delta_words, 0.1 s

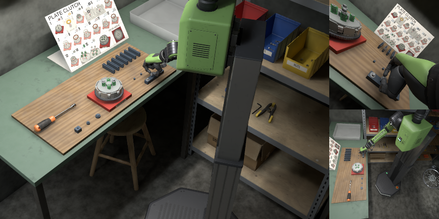R -12 1417 1747, -4 100 6, -83 -6 55, 1, tips 18 34 107, 19 56 108, 6 44 68, -10 41 60. Base. Camera 2317, 3 69 73, 100 -4 0

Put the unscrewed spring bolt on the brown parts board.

R down 2 tipaway 2 ccw 5 tipleft 1 close 1t501502499i501497498m500500500r500500500 B500500500
